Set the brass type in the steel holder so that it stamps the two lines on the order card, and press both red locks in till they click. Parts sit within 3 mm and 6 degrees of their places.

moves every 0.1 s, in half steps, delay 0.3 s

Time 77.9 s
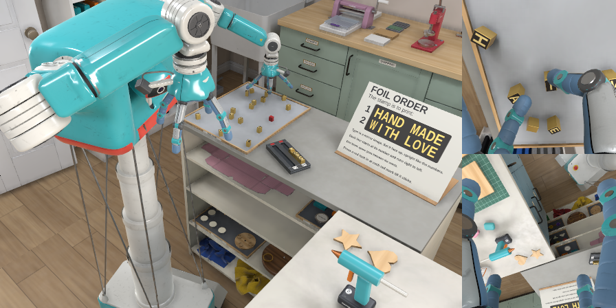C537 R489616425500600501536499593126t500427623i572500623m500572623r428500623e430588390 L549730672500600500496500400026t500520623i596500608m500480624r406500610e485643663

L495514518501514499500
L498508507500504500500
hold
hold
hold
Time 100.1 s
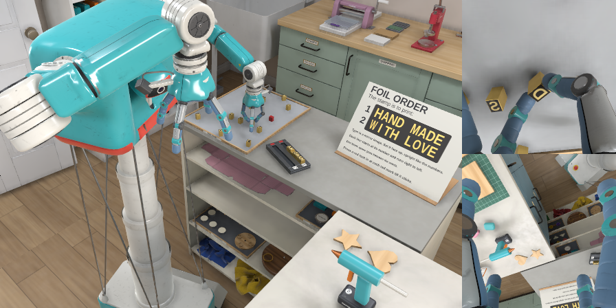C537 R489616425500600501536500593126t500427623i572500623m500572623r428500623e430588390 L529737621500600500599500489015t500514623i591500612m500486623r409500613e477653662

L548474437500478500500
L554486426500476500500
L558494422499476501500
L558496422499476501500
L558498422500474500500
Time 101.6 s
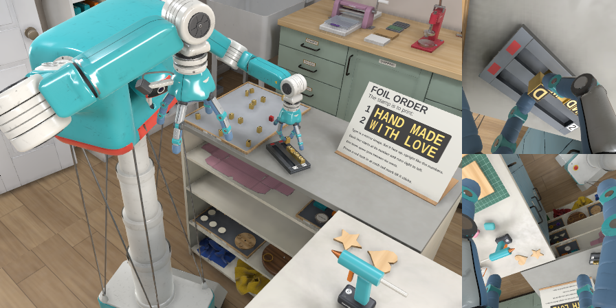C537 R489616425500600501536499593126t500427623i572500623m500572623r428500623e430588390 L560731580500600500590500544014t500514623i590500613m500486623r410500613e507671629

hold
L499498499
L499500499
L499504499
L499508499i499500501m500503499r501500501
L499512499
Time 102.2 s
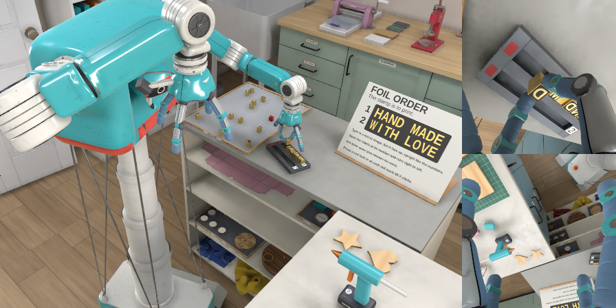C537 R489616425500600501536500593126t500427623i572500623m500572623r428500623e430588390 L561732580500600500590500544014t500514623i590500613m500486623r410500613e507671628

L500514500
L499514501
L499510501
L499508501
L499506499
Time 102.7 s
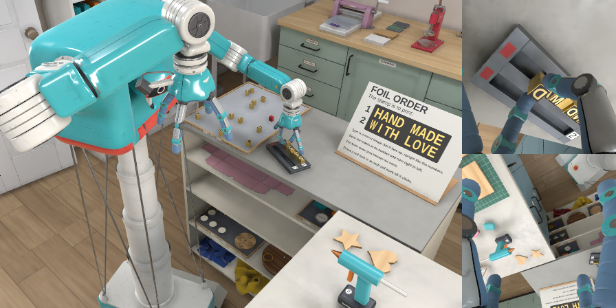C537 R489616425500600501536499593126t500427623i572500623m500572623r428500623e430588390 L561735580500600500590500544015t500514623i589500614m500485623r411500614e507672627

L500502497
L500500497
hold
L499500499
hold
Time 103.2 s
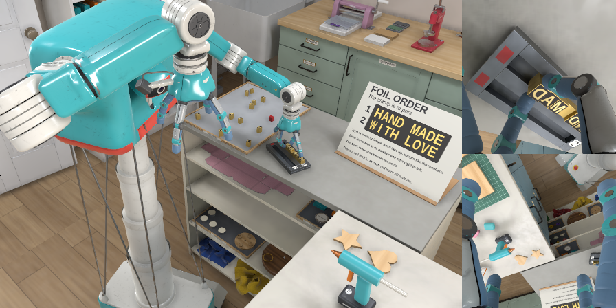C537 R489616425500600501536499593126t500427623i572500623m500572623r428500623e430588390 L561737580500600500590500544015t500514623i589500614m500485623r411500614e506673626

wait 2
Lt500499499m500502499
Lt500499500m500501500
Lt500502500m500498500
Lt500503500m500497500
Lt500503500m500497500
Li501500499m500498500r499500499
Li504500497r496500497
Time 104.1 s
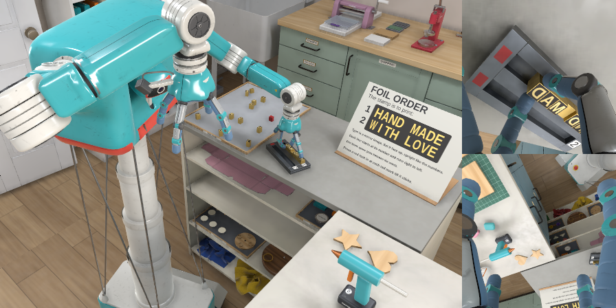C537 R489616425500600501536499593126t500427623i572500623m500572623r428500623e430588390 L561738579500600500590500544017t500515623i589500614m500484624r411500614e506673626

Lt500501500i505500496r495500496
L499492501i505500496r495500496
L499480501i504500497r496500497
L494470506
L483464511
L464466523t500502500m500498500e475496535
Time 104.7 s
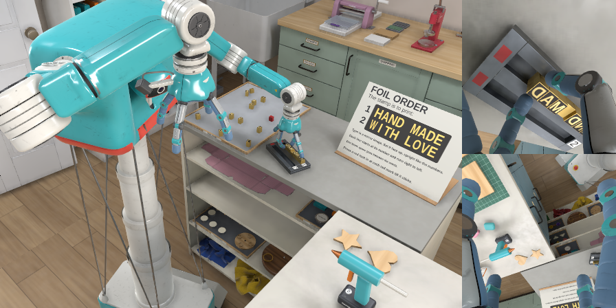C537 R489616425500600501536499593126t500427623i572500623m500572623r428500623e430588390 L561738579500600500590500544022t500518623i593500611m500482624r407500611e506673626

L447474534
L430486545499502501500
L418494551
L413496553500502500500
L411496555
